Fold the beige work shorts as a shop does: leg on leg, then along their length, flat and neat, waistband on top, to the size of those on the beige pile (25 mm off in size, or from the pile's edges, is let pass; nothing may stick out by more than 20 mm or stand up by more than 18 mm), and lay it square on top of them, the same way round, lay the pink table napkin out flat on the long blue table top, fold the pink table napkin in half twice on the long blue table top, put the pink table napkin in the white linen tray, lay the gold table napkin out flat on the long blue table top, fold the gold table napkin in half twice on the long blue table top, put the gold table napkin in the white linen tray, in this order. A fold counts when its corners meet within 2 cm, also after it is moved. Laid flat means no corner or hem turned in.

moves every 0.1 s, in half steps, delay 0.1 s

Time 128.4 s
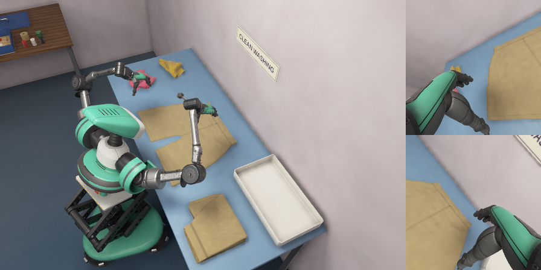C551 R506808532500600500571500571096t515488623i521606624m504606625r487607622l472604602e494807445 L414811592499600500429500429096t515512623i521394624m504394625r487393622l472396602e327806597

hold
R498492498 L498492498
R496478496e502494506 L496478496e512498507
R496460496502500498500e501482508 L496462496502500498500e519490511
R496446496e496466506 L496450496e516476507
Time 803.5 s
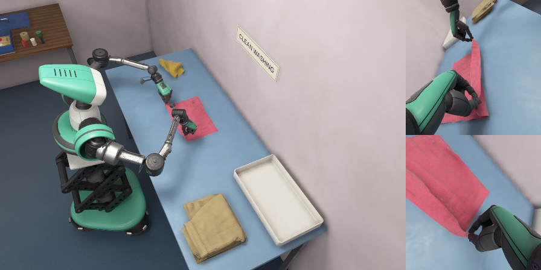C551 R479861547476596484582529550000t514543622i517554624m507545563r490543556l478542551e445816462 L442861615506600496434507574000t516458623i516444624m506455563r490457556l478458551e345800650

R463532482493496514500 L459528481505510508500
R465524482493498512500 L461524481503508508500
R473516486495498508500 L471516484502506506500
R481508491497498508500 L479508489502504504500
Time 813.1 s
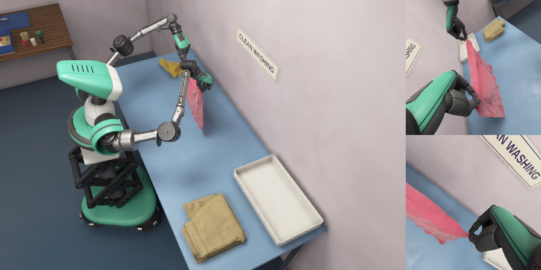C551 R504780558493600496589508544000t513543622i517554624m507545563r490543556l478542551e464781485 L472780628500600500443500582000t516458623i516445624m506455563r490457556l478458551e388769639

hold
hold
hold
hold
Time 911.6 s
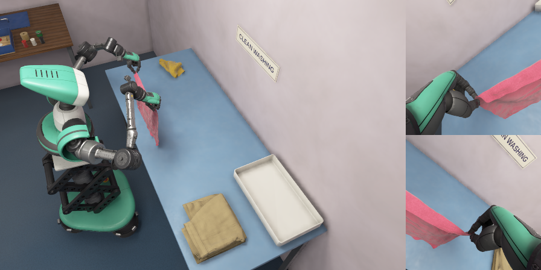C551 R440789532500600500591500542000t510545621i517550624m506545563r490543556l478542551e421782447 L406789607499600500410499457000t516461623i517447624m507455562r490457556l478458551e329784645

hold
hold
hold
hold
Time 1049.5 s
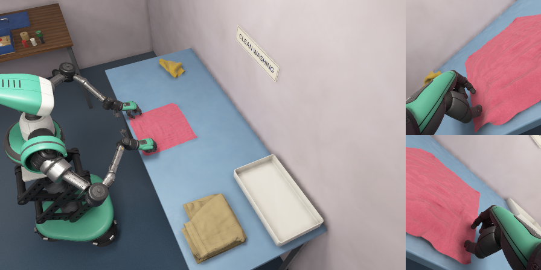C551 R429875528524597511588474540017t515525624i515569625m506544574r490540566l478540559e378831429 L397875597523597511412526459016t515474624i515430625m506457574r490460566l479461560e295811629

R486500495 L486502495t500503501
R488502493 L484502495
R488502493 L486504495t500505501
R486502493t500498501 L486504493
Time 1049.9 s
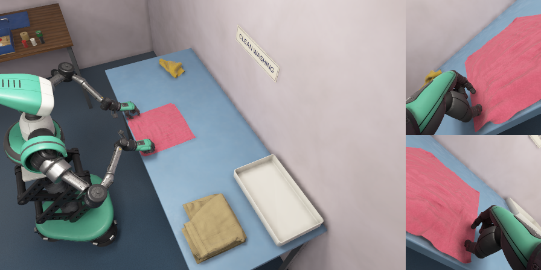C551 R426875527524597511588474541016t515526624i515569625m506544574r490540566l478540559e377831427 L394875596523597511412526459015t515473624i515430625m506457574r490460566l479461560e293811629

R486502493 L486502493t500506501
R488502493t500497501 L484502493
R488502493t499496501 L486504495t499507500
R486502493t499495501 L486504495
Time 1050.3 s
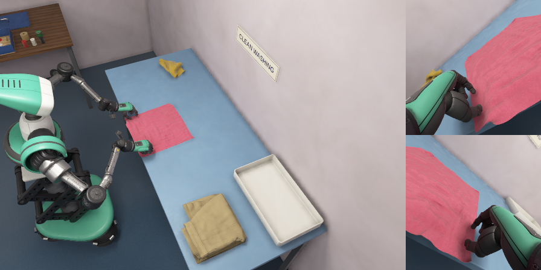C551 R423875525524597511588474540015t515527624i515569625m506544574r490540566l478540559e376831426 L391875595523597511412526459015t515474624i515430625m506457574r490460566l479461560e291812630

R486502495 L486504493
R492502497t500495501 Lt499506501
Rt500494501
hold
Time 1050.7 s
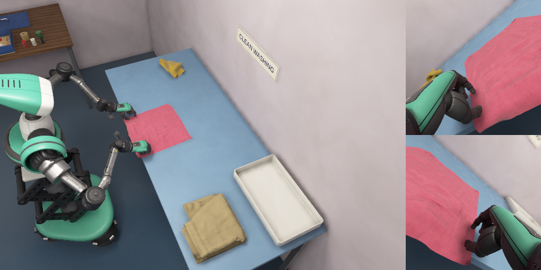C551 R421875524524597511588474540016t515526625i515569625m506544574r490540566l478540559e376831424 L389875594524597511412526459017t515475624i515430625m506457574r490460566l479461560e290812630

Lt500506501
Rt500494500
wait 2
L498504500
hold
L498502500
R498496500502500498500 L498496500502500496500t500506501
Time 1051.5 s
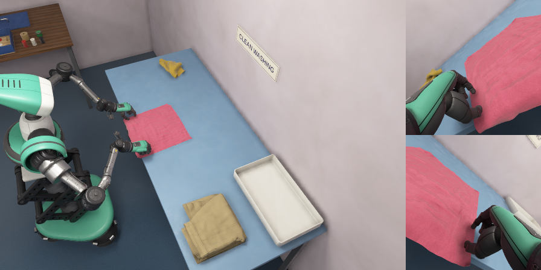C551 R421875524524597511588474540018t515524624i515569625m506544574r490540566l478540559e376831424 L388875594523597511412526459017t515476624i515430625m506457574r490460566l479461560e290812630

R496486498504500494500t500496501 L496486500503500492500
R490476495505500488500 L490478497505500488500t500503501
R483472491509500483500t500501500i500502500 L484472493509500483500t500499500i499499500
R477482487511500479500t500502500 L477482489511500479500t500497499
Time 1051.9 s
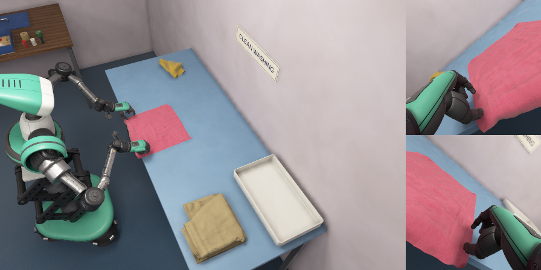C551 R420871524529595513586468540022t515520625i515569625m506544574r490540566l478540559e375831422 L387871594530595513414532460023t515481625i515430625m506457574r490460566l479461560e288812630

R475494486510500475500t500502499i500502500 L473494488512500475500t500498499i500498500
R469502484512500473500t500500499i500503500 L467504486512500473500i500498500
R463506480512500473500i500502500 L459506485512500473500t500501500i500498500
R456506477512500473500t500497500i500503500 L455508481512500473500t500502500i500497500e480518499
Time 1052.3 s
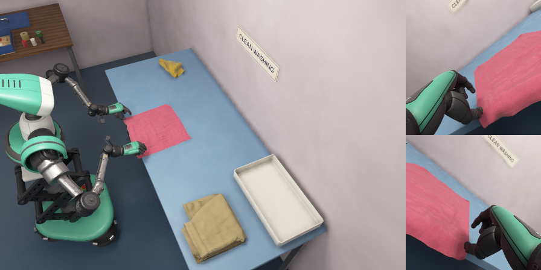C551 R414870521546586521578450536022t515521624i515572625m506544575r490540566l478540559e370831417 L382870591546586521422551464021t515479624i515428625m506456574r490460566l479461560e283815631

R454506475512500473500t500498500 L453508481512500473500i500498500
R459508479512500473500t500496500i500504500 L457508483514500475500t500504500i500496500
R465510482512500473500t500498500i500502500 L463508484512500475500t500502500i500499500
R473512486512500473500t500497500i500503500e484512495 L471512488512500473500t500503500i500497500
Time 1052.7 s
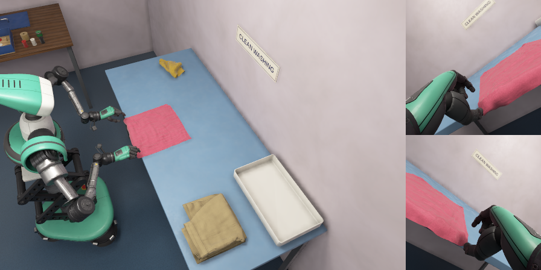C551 R406871516561574528567433531027t515518624i515576626m506544575r490540566l478540559e364833411 L373871588561574529433567469026t515482624i515425625m506456574r490460566l479461560e279819630

R481516487512500473500i500501500 L477518491512500473500
R485522491512500473500 L484524493512500473500
R488532493512500475500 L486532493512500473500
R490536495512500475500 L490534495512502475500
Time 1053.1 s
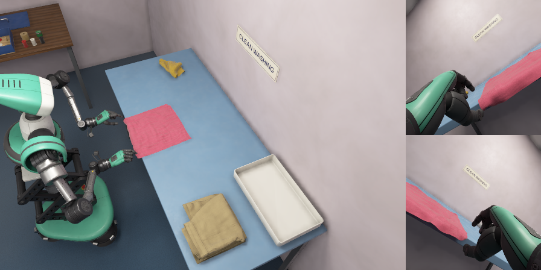C551 R402874514574558534553419525029t515516624i515577626m506544575r490540566l478540559e360837411 L369874586574558534448582475029t515484624i515423625m506456574r490460566l479461560e279826628

R492534497511500477500 L492534497511502479500
R496528498507500484500 L496528498507500484500
R498520498505500490500 L498522498505500488500
R498512500504500494500 L498514500
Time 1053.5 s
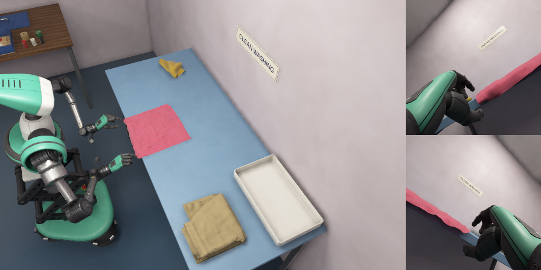C551 R401880514581545538541411519030t515516624i515577626m506544575r490540566l478540559e358843414 L368880586581545537459589481029t515484624i515423625m506456574r490460566l479461560e282833624

hold
R500500500 L500500500
hold
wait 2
L504496502e508494501
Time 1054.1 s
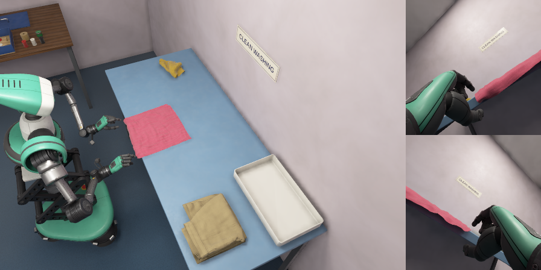C551 R401881513582542538539409518030t515516624i515577626m506544575r490540566l478540559e358844415 L368881586582542538462591482029t515484624i515423625m506456574r490460566l479461560e283835623

L510492505498500502500
L519488509498498506500
L525488512497498508500
R500500500 L531488516497500510500
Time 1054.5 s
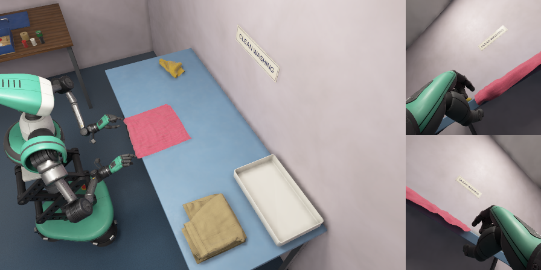C551 R401881513582543538539409518030t515516624i515577626m506544575r490540566l478540559e358844415 L370880587581545538459589481029t515484624i515423625m506456574r490460566l479461560e284833624

L535492518495500510500
L531502516495500510500
L523512513497500508500
L512514507
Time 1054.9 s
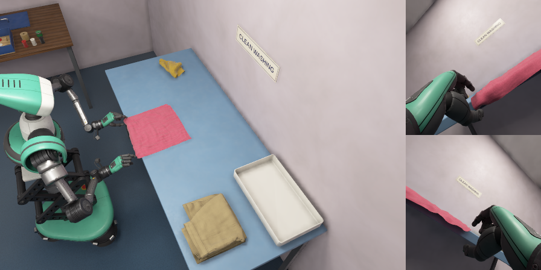C551 R401881513582543538539409518030t515516624i515577626m506544575r490540566l478540559e358844415 L377880591577552536453585478029t515484624i515423625m506456574r490460566l479461560e285830625

L504514502
hold
hold
hold
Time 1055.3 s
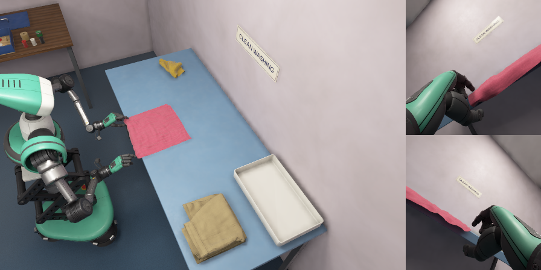C551 R401881513582543538539409518030t515516624i515577626m506544575r490540566l478540559e358844415 L378882591577553536452585478029t515484624i515423625m506456574r490460566l479461560e285831625

L500500500
L500502500
L500504500
L500504500
L500504500
L500504500
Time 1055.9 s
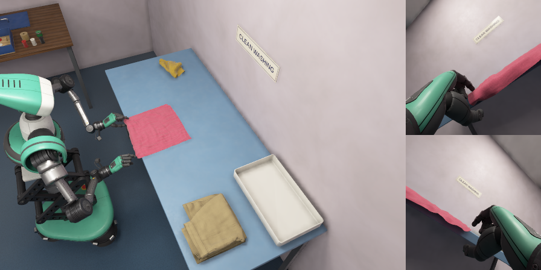C551 R401881513582543538539410518030t515516624i515577626m506544575r490540566l478540559e358844415 L378883591577553536452585478029t515484624i515423625m506456574r490460566l479461560e286831624

hold
hold
Li500501500
hold
